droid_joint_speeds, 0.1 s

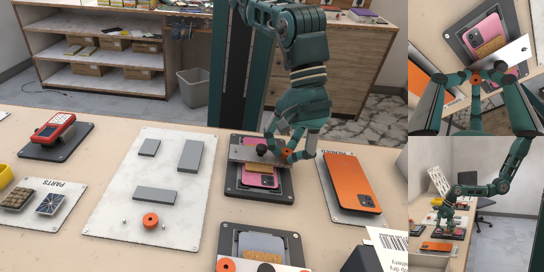R joints -37 15 78 5 -59 171, 424 270 854, -6 -7 -100, -70 -71 9, 19, tips 0 -18 151, 15 8 152, -16 9 152. Torso joints 796. Base. Camera 891 276 1208, -74 -31 -60, -41 91 3

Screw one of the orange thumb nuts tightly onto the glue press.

[0.03, 0.02, 0.02, 0.24, -0.07, -0.44, 0.96, 0.000, -0.096, 0.046, 0.130, 0.065, 0.081, -0.125, 0.070, 0.076, 0.000, 0.000, 0.000, 0.00]
